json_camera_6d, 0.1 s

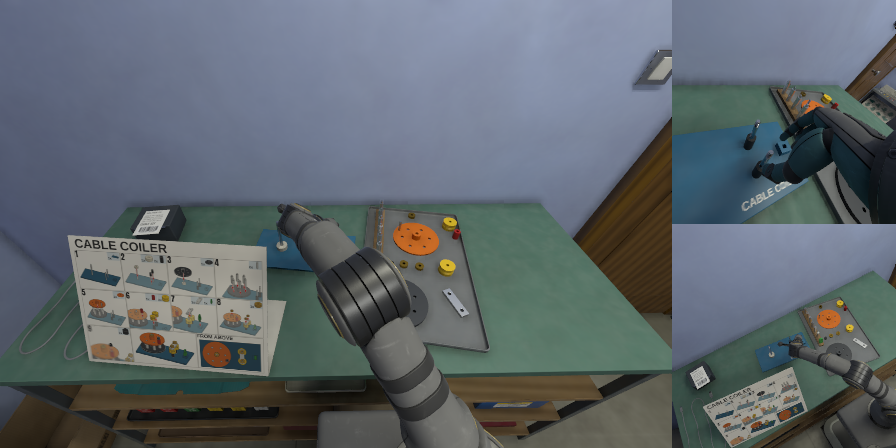R -37 39 801, -18 50 85, 84 -38 40, 26, tips 13 13 104, 13 65 105, 6 36 62. Base. Camera 675, 0 -74 -67
{"arm": {"position": [-0.037, 0.039, 0.801], "rotation": [-0.519, -0.778, 0.354, 0.837, -0.377, 0.396], "gripper": 0.026, "thumb": [0.013, 0.013, 0.104], "index": [0.013, 0.065, 0.105], "middle": [0.006, 0.036, 0.062]}, "base": [0.000, 0.000, 0.000]}

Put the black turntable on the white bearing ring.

{"arm": {"position": [-0.001, 0.039, 0.776], "rotation": [-0.361, -0.835, 0.415, 0.925, -0.265, 0.272], "gripper": 0.026, "thumb": [0.013, 0.013, 0.104], "index": [0.013, 0.065, 0.105], "middle": [0.006, 0.036, 0.062]}, "base": [0.000, 0.000, 0.000]}
